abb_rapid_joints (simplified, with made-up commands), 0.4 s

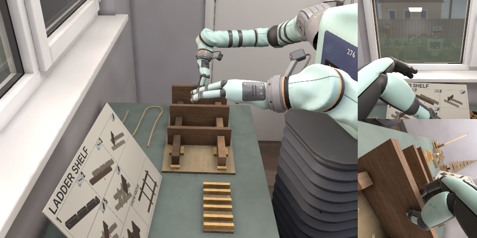R joints -9 61 14 95 132 -89 -73, 356 -454 94, 33 4 -94, 12 99 8, 11, tips 15 31 102, 19 55 104, 3 53 102. L joints 48 84 -25 122 81 -40 90, 508 192 416, 27 -75 -60, -95 -11 -30, 81, tips 13 10 103, 18 -89 104, 3 -89 105. Torso joints 276. Base. Camera 722 799 764, -19 -83 -53, -98 22 -1
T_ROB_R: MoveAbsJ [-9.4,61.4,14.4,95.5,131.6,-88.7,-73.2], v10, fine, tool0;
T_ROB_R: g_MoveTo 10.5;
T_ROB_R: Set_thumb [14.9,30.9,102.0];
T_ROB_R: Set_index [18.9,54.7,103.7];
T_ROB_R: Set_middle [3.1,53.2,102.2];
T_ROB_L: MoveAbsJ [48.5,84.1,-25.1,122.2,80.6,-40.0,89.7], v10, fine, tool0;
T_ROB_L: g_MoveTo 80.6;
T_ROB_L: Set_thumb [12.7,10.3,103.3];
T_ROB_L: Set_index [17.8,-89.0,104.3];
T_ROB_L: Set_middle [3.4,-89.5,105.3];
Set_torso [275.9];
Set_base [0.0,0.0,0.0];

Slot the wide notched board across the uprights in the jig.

T_ROB_R: MoveAbsJ [-9.3,61.2,14.2,95.3,131.3,-88.6,-73.5], v10, fine, tool0;
T_ROB_R: g_MoveTo 0.0;
T_ROB_R: Set_thumb [14.4,37.0,99.9];
T_ROB_R: Set_index [17.9,55.8,104.6];
T_ROB_R: Set_middle [3.5,44.8,95.7];
T_ROB_L: MoveAbsJ [48.5,84.0,-25.2,122.1,80.6,-40.0,89.7], v10, fine, tool0;
Set_base [0.1,-0.1,0.0];
